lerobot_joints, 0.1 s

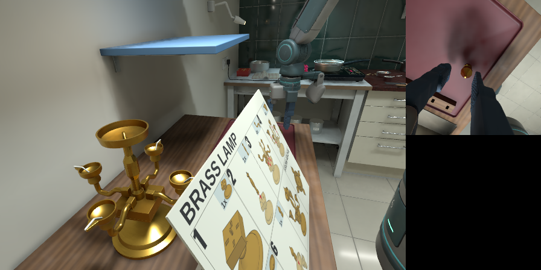R joints 26 37 114 0 30 -146, 478 -216 76, 0 0 -100, -86 -51 0, 46. Torso joints 253. Base. Camera 300 524 412, 53 -72 -45, -82 -57 -5
{"j1.pos": 25.8, "j2.pos": 36.6, "j3.pos": 113.6, "j4.pos": -0.1, "j5.pos": 29.6, "j6.pos": -146.4, "grip.pos": 51, "t1.pos": 252.8, "forward.pos": 0.0, "left.pos": 0.0, "turn_left.pos": 0.0}

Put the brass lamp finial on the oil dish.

{"j1.pos": 25.7, "j2.pos": 39.1, "j3.pos": 113.5, "j4.pos": 0.2, "j5.pos": 27.0, "j6.pos": -146.4, "grip.pos": 51, "t1.pos": 252.8, "forward.pos": 0.1, "left.pos": 0.2, "turn_left.pos": 0.0}
